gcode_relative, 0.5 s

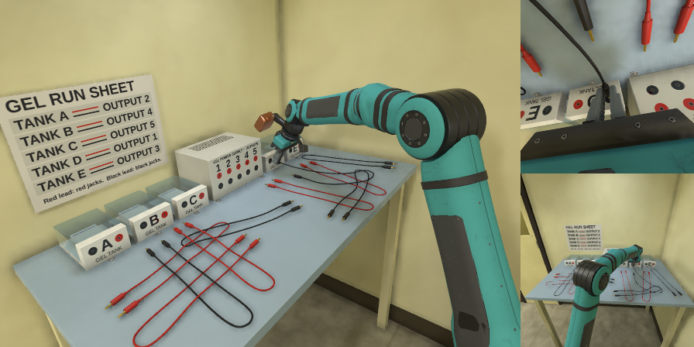R 780 -535 55, 49 -10 -87, 20 98 0, 11. Camera 259 506 505, 46 -80 -40, -88 -47 -7

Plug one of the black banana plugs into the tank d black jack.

G91 G1 X18.6 Y-4.4 Z0.2 A0.0 B0.0 C0.0 S0.0
